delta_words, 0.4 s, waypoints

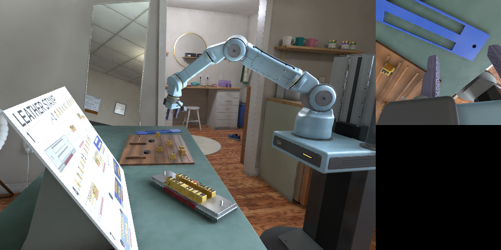R -93 228 1220, -22 97 14, 53 -1 85, 60. Base. Camera 312, 1 21 98, 100 -4 0

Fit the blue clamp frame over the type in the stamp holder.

R left 15 down 1 near 13 tipnear 3 ccw 30 tipright 8 open 12 B500500500
